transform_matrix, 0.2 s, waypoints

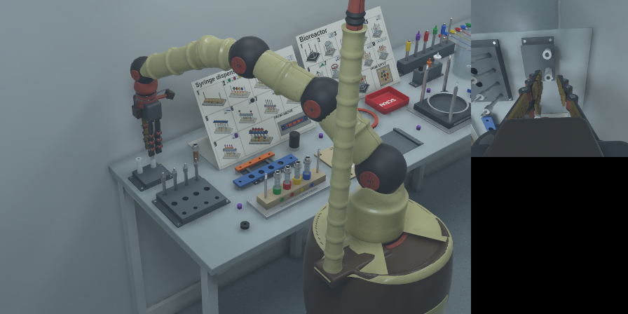R 767 274 102, 0 0 -100, 100 4 0, 30. Base. Camera -969 1108 1460, 67 -45 -59, -56 -83 -1
matrix: -0.042 0.999 0.001 0.767 0.999 0.042 -0.002 0.274 -0.002 0.000 -1.000 0.102; gripper: 0.030
base: 0.000 0.000 0.000

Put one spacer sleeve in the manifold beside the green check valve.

matrix: -0.042 0.999 0.000 0.766 0.999 0.042 -0.003 0.276 -0.003 0.000 -1.000 0.090
